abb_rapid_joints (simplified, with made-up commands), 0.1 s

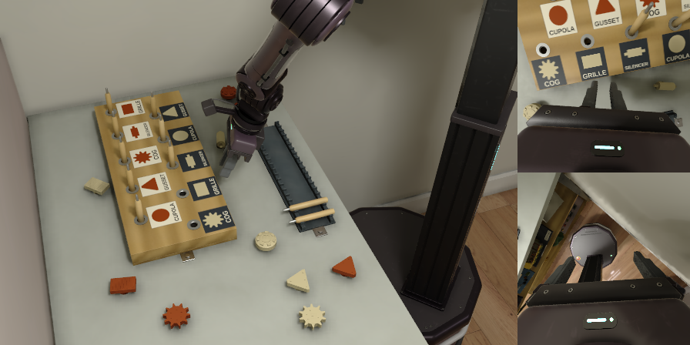R joints -27 11 -21 132 -1 -102 25, 278 -131 988, 0 0 -100, 0 -100 0, 110. L joints 35 82 -94 108 -15 -36 127, 324 420 872, 32 19 -93, 52 -85 0, 22. Torso joints 910. Base. Camera -206 1250 1788, 34 -64 -69, -88 -48 0
T_ROB_R: MoveAbsJ [-27.4,11.0,-20.9,131.7,-1.4,-102.5,24.9], v10, fine, tool0;
T_ROB_R: g_MoveTo 110.0;
T_ROB_L: MoveAbsJ [34.7,82.1,-93.7,108.3,-15.1,-36.5,126.7], v10, fine, tool0;
T_ROB_L: g_MoveTo 22.5;
Set_torso [910.4];
Set_base [0.0,0.0,0.0];

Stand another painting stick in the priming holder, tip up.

T_ROB_L: MoveAbsJ [35.6,83.6,-91.5,108.1,-27.0,-28.5,134.4], v200, fine, tool0;
